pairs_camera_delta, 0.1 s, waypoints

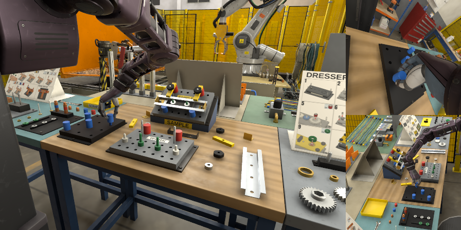R -258 3 856, -2 94 34, -93 10 -35, 18, tips 12 22 104, 21 52 106, 6 54 105, -8 33 53, -17 33 48. Base. Camera 366, 2 -94 -34

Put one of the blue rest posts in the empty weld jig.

position x=+7 y=-24 z=-13 grip=-14 thumb thumb_x=+1 thumb_y=+11 thumb_z=-3 index index_x=-1 index_y=-6 index_z=-2 middle middle_x=+0 middle_y=-5 middle_z=-2 ring ring_x=+0 ring_y=+0 ring_z=-2 little little_x=+1 little_y=+0 little_z=-1 | base forward=+1 left=+1 turn_left=+0.0
